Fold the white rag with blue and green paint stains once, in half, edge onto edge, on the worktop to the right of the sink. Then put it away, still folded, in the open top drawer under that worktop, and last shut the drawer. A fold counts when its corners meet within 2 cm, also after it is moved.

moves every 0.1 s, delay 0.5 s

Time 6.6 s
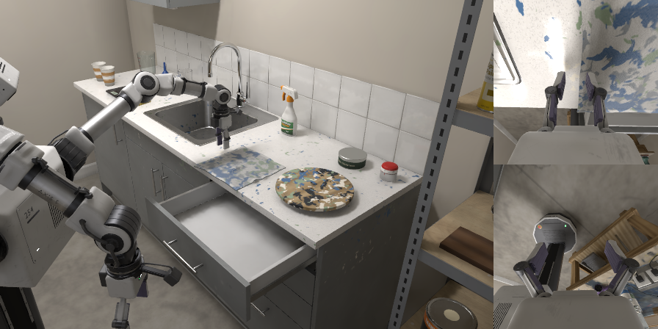C529 R444668394499600500491500400096e381566396 L476693644500600500564500423037e408618608

L499513495500499499500
L499512498
L498510499
L498506499500500500500
hold
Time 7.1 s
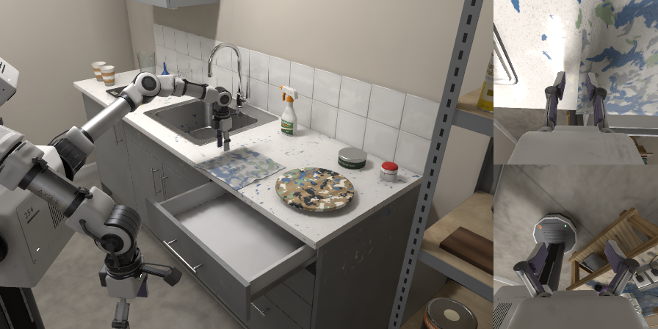C529 R444668394499600500491500400096e381566396 L476696643500600500565501424037e409619608

R500500500
L498503500
hold
L499503499500500501491
L500503498
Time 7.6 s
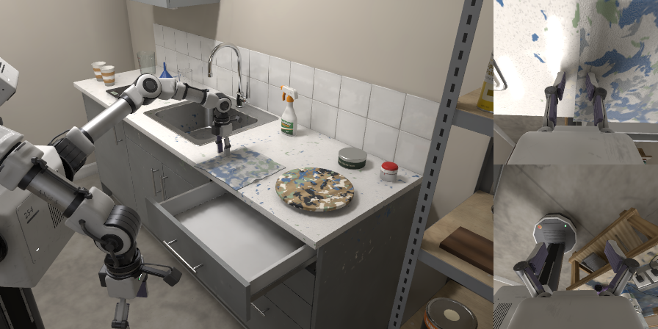C529 R444668394499600500491500400096e381566396 L476701642501600500566500425037e409620608

L501503497501500501483
L501504496
L501504496501500501490
L502504495
L501505495500500501494
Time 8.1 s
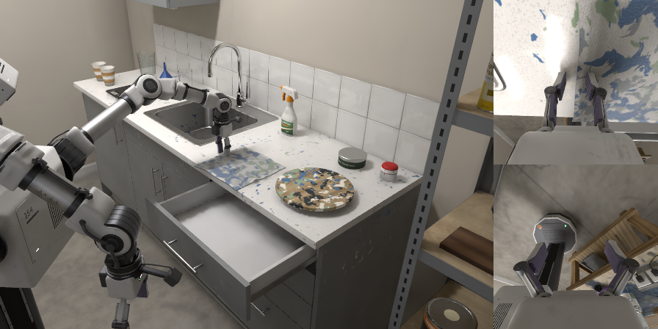C529 R444668394499600500491500400096e381566397 L476701642501600500566499425035e410621608

L502505495
L501505496
L500505497500500500500
hold
hold
